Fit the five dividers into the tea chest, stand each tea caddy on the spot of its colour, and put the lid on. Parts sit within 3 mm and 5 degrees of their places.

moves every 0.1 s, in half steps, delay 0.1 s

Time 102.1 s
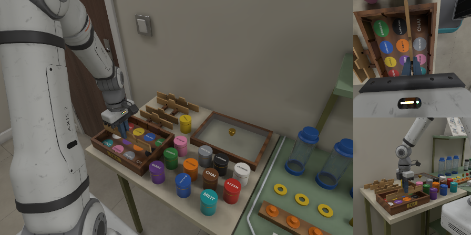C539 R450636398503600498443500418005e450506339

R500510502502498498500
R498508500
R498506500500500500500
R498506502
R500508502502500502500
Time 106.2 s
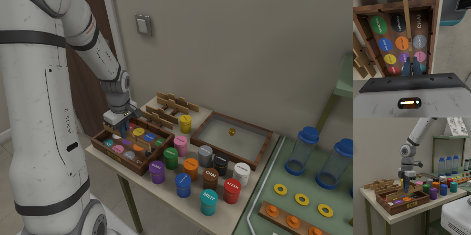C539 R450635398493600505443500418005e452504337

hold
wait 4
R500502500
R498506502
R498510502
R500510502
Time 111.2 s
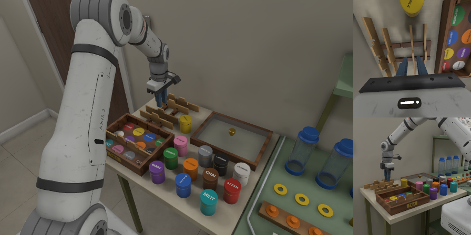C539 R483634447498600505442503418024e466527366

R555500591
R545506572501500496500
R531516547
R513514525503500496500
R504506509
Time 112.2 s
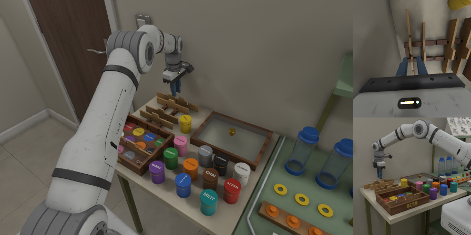C539 R496637469503600504442505418024e472549380

hold
R500502500
R500516500
R500532500
R500542500
R502542500
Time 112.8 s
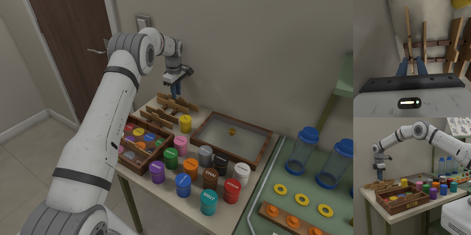C539 R496641469503600504442505418024e473551381

R502534502
R502524502
R500514500
hold
hold
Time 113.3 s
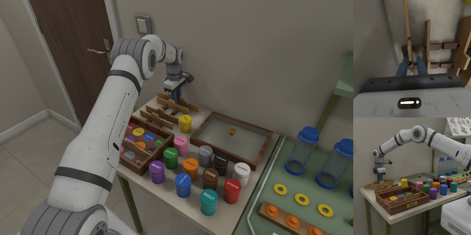C539 R497648469503600504442505418024e473555383

hold
R500498500500500500476
hold
hold
hold
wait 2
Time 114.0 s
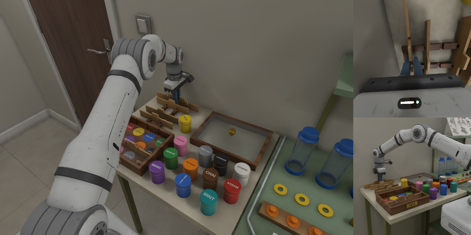C539 R497648469503600504442505418006e473555383

R498494500
R498470498
R497438495
R496412491
R489404484
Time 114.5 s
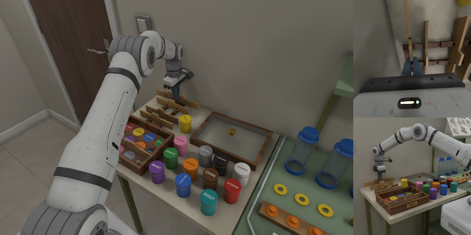C539 R496642469503600504442505418005e473551381

R470430455498500500500
R450466425
R441488408496500499500
R440496404
R439500406496500501500
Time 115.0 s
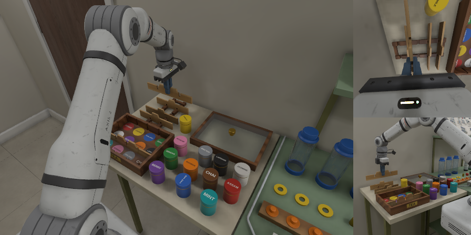C539 R487627455503600504442505418005e467531369

R439500406
R439498406496500501500
R441498407
R443500411496500501500
R446500416
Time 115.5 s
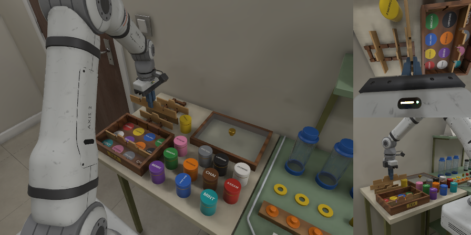C539 R471627430503600501443503418005e459515354

R450502425496500499500
R458506434
R472522456
R486536477
R496538491
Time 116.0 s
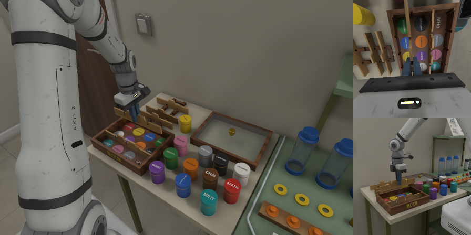C539 R459629412503600499443501418005e453508344

R500528498
R500514498
hold
hold
hold
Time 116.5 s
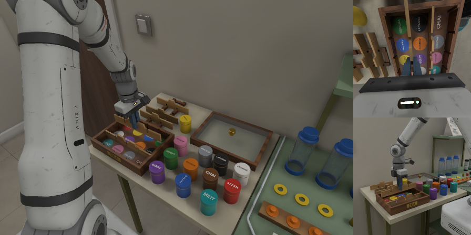C539 R458636411503600499443501418005e453510347

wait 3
R502502500
R502506500
R502510500
R500510500
R500508500
R498506502
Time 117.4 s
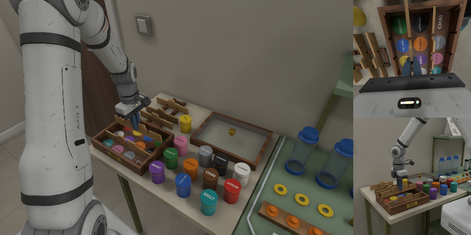C539 R459637411503600499443501418005e453510348

R498506502500500502500
R500508500502500502500
R500510500502500502500
R500512500502500502500
R500514500503500505500
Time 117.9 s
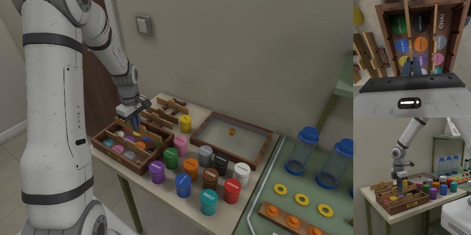C539 R458639411502600499443501418005e454511349

R500514498
R500514498501502504500
R500514500
R500514500
R500516498501500504500
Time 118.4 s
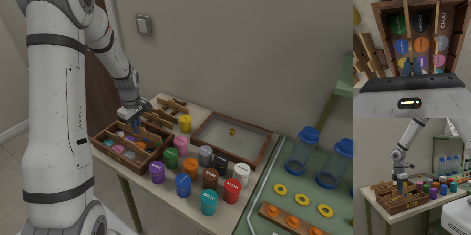C539 R458642411501600499442500418005e454512351

R500516498
R500500500500500502500
hold
hold
hold
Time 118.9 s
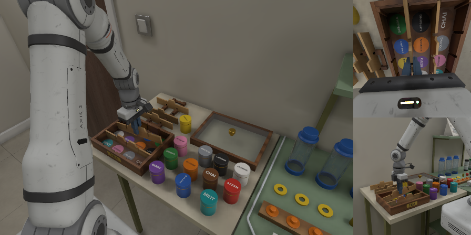C539 R458643411501600499443500418005e454513351

hold
hold
R500478498502500502500
R501458496
R501452496
R498464498500500498500
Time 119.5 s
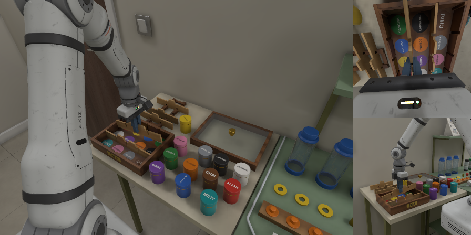C539 R459638410500600500443500418005e454511348

R500480502
hold
hold
hold
hold
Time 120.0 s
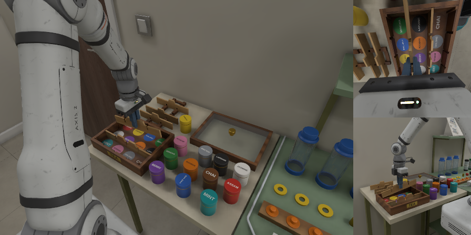C539 R459633410501600500443500418005e454509345

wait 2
R500500500501500504500
R500500500505500507500
R500500500508500510500
R498502500508500512500
R498508500506500509500
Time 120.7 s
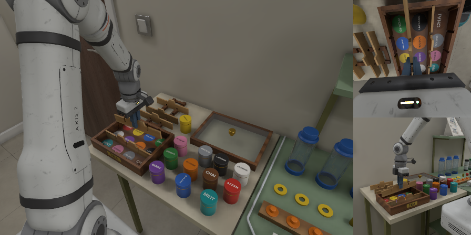C539 R458634410495600504443500418005e455508344

R500512500505500505500
R500508500
hold
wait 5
R500502500
R498508500
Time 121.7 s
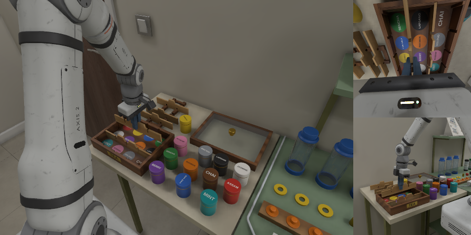C539 R458635410492599506443501418005e456508344

R498510502
R500510502
R500510500
R498508500
R498506502500500502500
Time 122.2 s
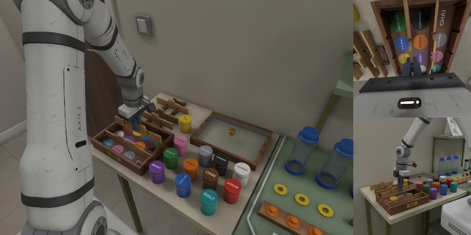C539 R458638411492599507443501418005e456509346

R498506502501500504500
R500510500
R500510498502500502500
R500510498502500502500
R500512498
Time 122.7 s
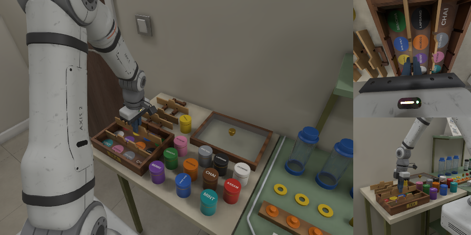C539 R458640411490599508443500418005e457510347

R500512498
R498512498
R498512498500500502500
R498512498
R498512498498500502500
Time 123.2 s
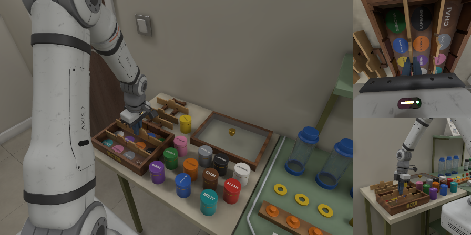C539 R458644411489599508443500418005e457511349

R498510498
R498510498
R498512498
R498512498
R498508498
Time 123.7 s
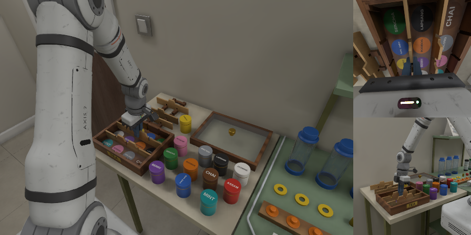C539 R458647411489599508443500418005e458513351

hold
hold
R500500500500500500500
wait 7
R500500500500500500519
hold
hold
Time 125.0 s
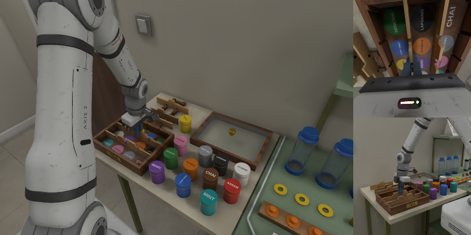C539 R458647411489599507443500418005e458513352

hold
hold
hold
R500492500
R503470496500500502500
R508446500
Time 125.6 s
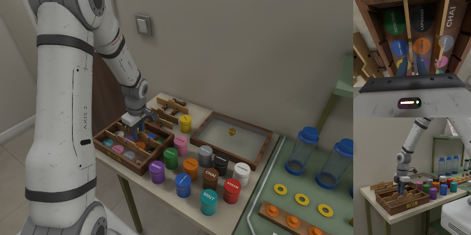C539 R458647411489599507443500418024e458513352

R518438520498500498500
R531446547495500493500
R542470574494500491500
R546490585494500491500
R544502586494500491500
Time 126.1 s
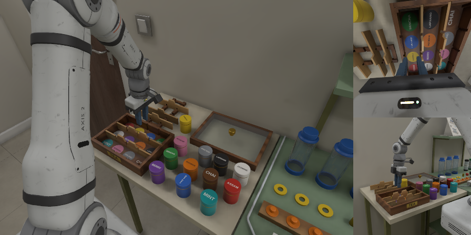C539 R465634419492600505443500418024e459512349

R537506577494502491500
R526514552495502493500
R514518529499500496500
R506514511
hold
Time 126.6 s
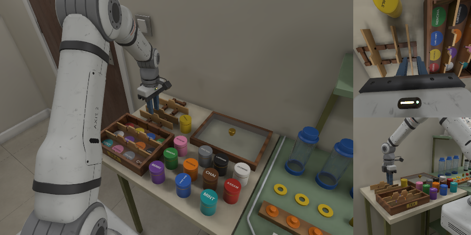C539 R473636436499600500442499419024e462522362

hold
hold
hold
R500524500
R500550502500498498500
R500556502
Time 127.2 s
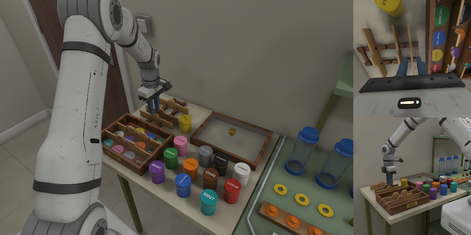C539 R474639436499600501442500419024e462523363

R500544500500500500500
R500522498
R500508500
R500500500
hold
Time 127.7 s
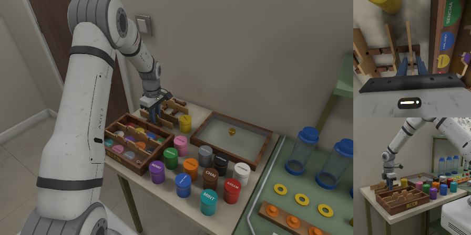C539 R474648437500600500442500418024e462528367

hold
hold
R500500500500500500476
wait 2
R500498500
hold
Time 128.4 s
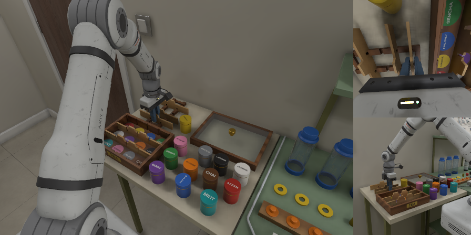C539 R474648436500600500442500418007e462528367

hold
hold
hold
R500484500
R500458500
R498428498500498500500
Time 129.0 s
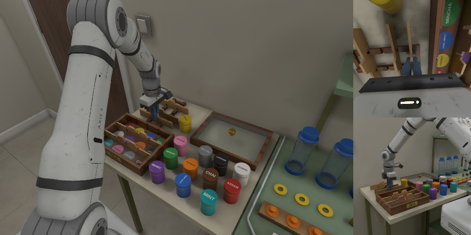C539 R474646437500600500442500418005e462527367

R499406496500496500500
R497416485500484500500
R495446466500464500500
R493476454500450498500
R491492451500446498500
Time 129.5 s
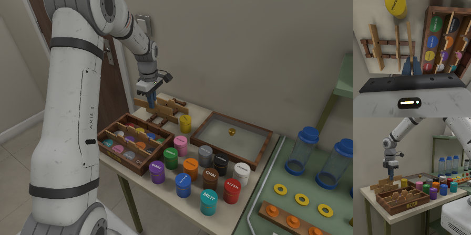C539 R473628432500600501458501409005e461517356

R490498451500446498500
R491500451500448498500
R491500451500448498500
R491500451500446500500
R491500451500446500500
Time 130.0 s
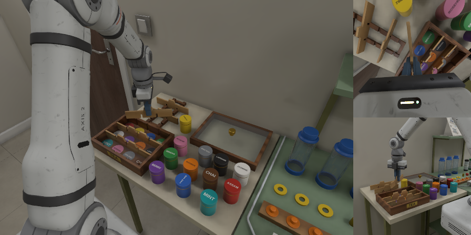C539 R470627419501600502507502400005e459510347

R491498451500446498500
R492498449500448498500
R491500451500448498500
R493500454500448498500
R493500456498450498500
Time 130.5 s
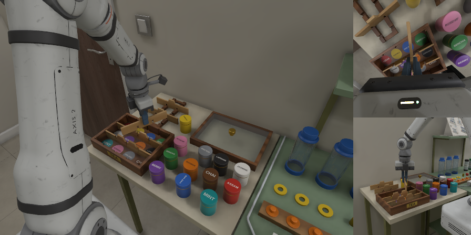C539 R468627406502600503553502415005e457505338

R492502458498454498500
R493506462500460498500
R496516471500468498500
R497530483500480500500
R499536494500490500500
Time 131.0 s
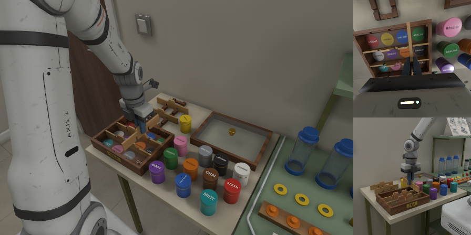C539 R466630396503600504580500440005e456502332

R500532498500496500500
R500520498
hold
hold
hold
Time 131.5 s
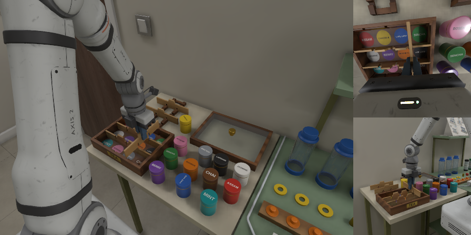C539 R466636396502600504582500442005e457504336

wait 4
R500502502
R500504502
R500506502
R500506502
R500508502
R500510500
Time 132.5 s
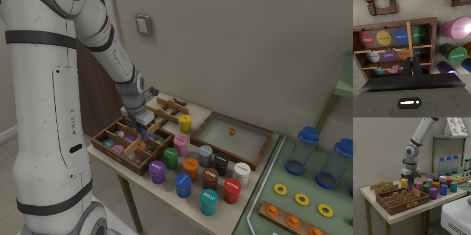C539 R466637396502600504582500442005e457505337

R500508498
R498506498
R498506498500500500500
R498508500498500502500
R500510500495500503500
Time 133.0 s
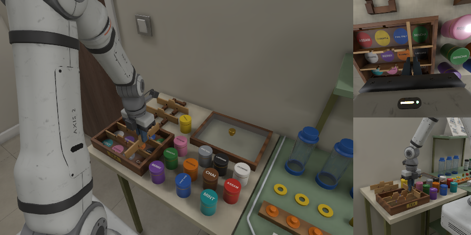C539 R466639396502600504582500442005e457505339

R500512500495500503500
R500512500
R500512500498500502500
R500510500
R500512500
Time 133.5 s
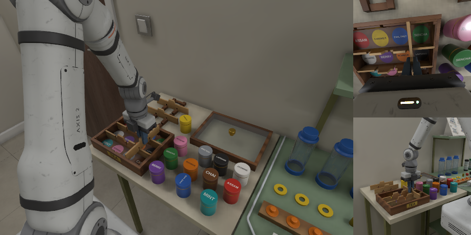C539 R466642396500600501582500443005e458507342

R500512500
R500510498
R500510500
R500512500
R500512500
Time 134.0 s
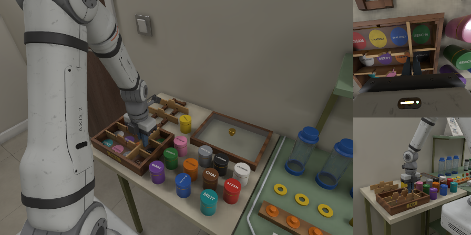C539 R466645396500600500582500443005e458509345

R500510500
R500508500
hold
R500502500
hold
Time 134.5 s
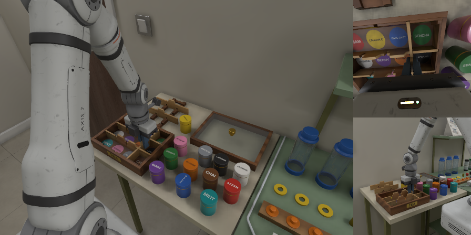C539 R466647396500600500582500443005e459510347

hold
R500500500
hold
hold
hold
R500500500500500500519
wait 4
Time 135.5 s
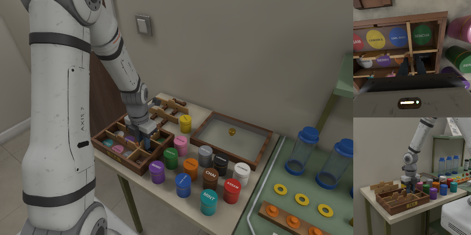C539 R466647396500600500582500443024e459510347

hold
R500492500
R500468500
R501444504500504500500
R505436517500518500500
R509446536500534500500
